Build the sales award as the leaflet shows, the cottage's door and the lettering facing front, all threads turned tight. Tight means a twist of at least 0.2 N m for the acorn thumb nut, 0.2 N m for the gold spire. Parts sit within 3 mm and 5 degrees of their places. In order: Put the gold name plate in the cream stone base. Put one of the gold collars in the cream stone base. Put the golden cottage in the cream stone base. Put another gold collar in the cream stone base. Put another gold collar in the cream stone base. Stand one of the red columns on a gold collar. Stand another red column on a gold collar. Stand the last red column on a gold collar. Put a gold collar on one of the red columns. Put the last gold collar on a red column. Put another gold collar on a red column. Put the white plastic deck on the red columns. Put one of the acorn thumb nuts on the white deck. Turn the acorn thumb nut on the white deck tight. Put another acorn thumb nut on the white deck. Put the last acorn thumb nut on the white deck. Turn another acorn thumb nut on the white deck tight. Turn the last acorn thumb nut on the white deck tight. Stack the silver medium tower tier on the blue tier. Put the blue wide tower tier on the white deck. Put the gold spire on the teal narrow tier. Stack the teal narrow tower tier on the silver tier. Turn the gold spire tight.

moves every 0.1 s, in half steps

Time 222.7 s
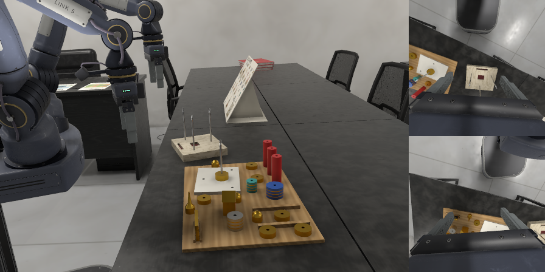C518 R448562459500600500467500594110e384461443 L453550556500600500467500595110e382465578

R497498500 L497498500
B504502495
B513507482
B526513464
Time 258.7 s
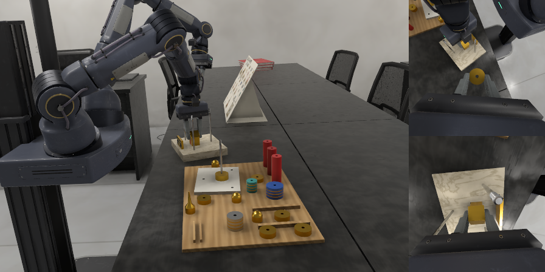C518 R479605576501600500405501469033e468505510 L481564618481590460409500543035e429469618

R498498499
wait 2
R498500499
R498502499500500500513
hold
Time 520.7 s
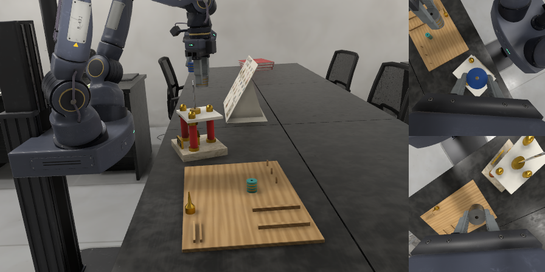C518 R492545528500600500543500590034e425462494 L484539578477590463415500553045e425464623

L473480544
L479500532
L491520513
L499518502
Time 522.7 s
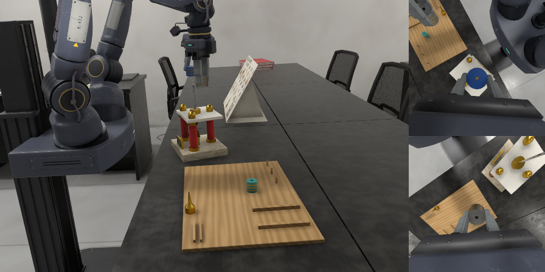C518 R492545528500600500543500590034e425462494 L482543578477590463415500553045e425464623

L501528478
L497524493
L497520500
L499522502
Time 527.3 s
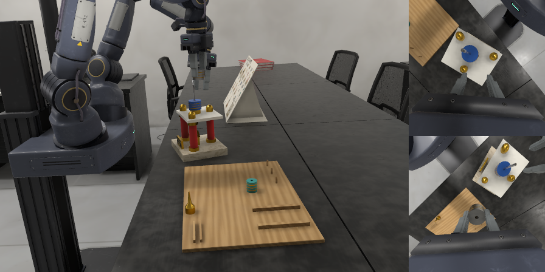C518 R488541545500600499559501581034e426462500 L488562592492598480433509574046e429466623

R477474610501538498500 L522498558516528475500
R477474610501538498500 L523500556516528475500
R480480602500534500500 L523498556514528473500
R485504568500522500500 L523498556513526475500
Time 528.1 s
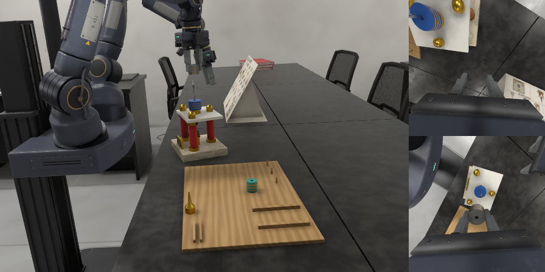C518 R484541568500600500579500562034e428464516 L499562615524597498471509595046e419464628

L523496554515526476500
L523496554515526476500
L521496550515526476500
L518494540512520479500
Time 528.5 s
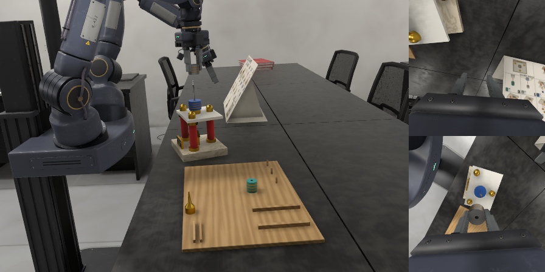C518 R484541568500600500579500562034e428464515 L503561625538593502488503599046e416464631

L512496528509514484500
L505496514504508491500
L501498506
hold
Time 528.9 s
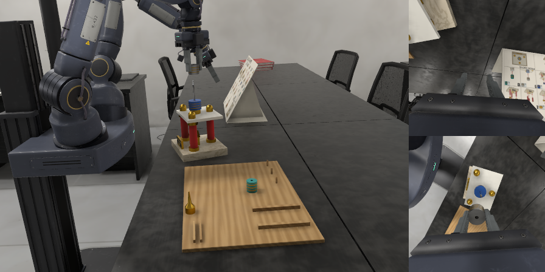C518 R484541568500600500579500562034e428464515 L505561629545589503495500600046e414464632

hold
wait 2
L498498496
hold
L498498496
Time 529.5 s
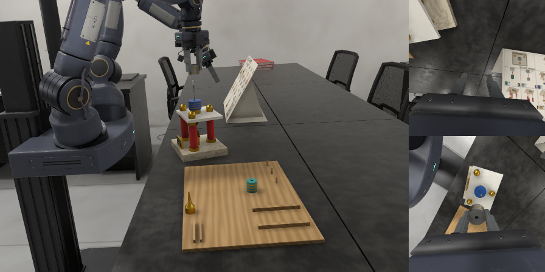C518 R484541568500600500579500562034e428464515 L505561629544590503494500600046e414464632

hold
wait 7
R494506518
R490514535
R489524542
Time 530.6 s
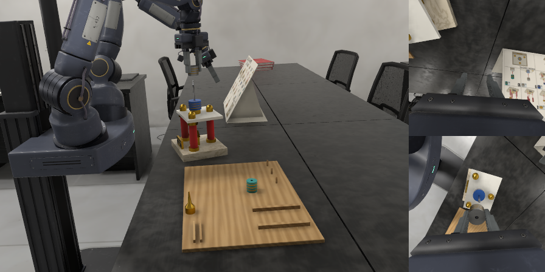C518 R483543573500600500579500562034e429465518 L505561629544590503494500600046e414464632

R492528531
R495528516501500498500
R496524505
R498520499
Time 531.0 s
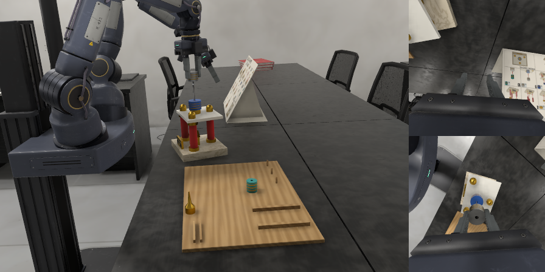C518 R482549576500600500579500562034e430466522 L505561629544590503494500600046e414464632

R498520496
R498520496
R498518499
R498510499
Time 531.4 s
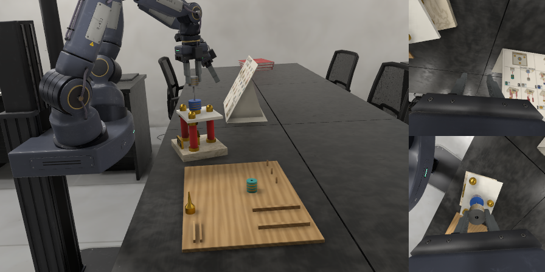C518 R482553576500600500579500562034e431467522 L505561629544590503494500600046e414464632

hold
hold
hold
R498514499
R498532499
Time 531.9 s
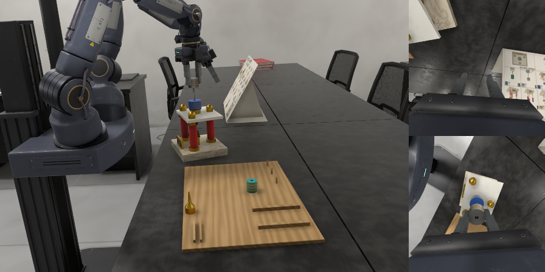C518 R482555576500600500579500562034e432467523 L505561629544590503494500600046e414464632

R500550497
R500556497
R497546498
R497532498500500500516
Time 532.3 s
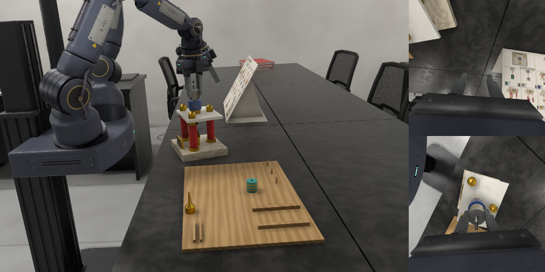C518 R482565576500600500579500562034e434469525 L505561629544590503494500600046e414464632

R497514498
R498504499
hold
hold
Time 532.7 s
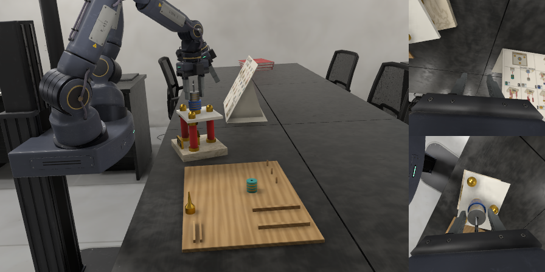C518 R482567576500600500579500562050e435470526 L505561629544590503494500600046e414464632

hold
R497494498
R498476499
R498450499 L497494498
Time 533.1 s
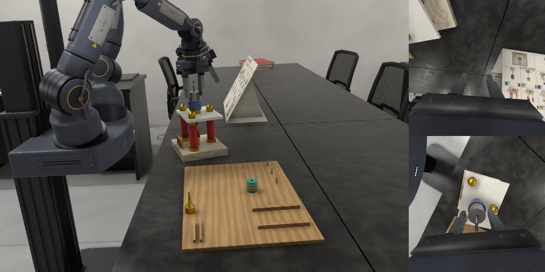C518 R482564576500600500579500562050e435469526 L505561629544590503494500600046e414464632

R498420499 L497476493
R496400492500498500500 L500460483500502500500
R496408468500490500500 L506472445500508500500
R497432439500478500493 L511496407500514500500
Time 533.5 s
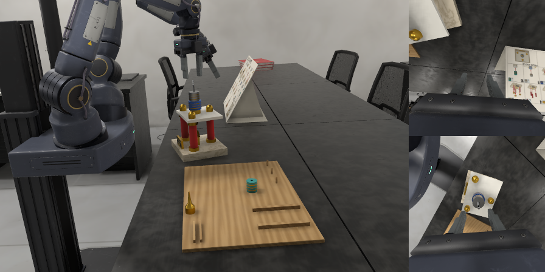C518 R482547574500600500577500564050e430466520 L505556625545590502497500600046e412463631

R499480413500468500500 L514512382502518501500
R498520400500462500500 L515516377500518500500
R497544392498460499500 L515516377500518500500
R495548395498460499494 L514516382500518500500
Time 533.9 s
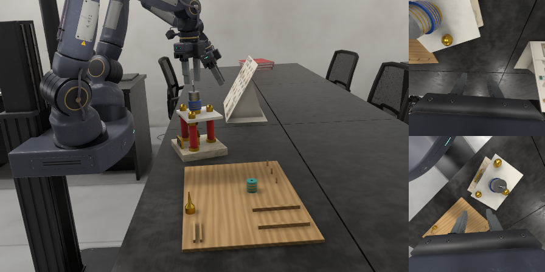C518 R482550552501600500556499583042e427463506 L509559597544590496511499599046e421464625

R495548395500460500500 L513516381500518500500
R498548394499460502500 L514516379498518499500
R498548394499460502500 L514516379500518500500
R496548396498460499500 L514516382500518500500
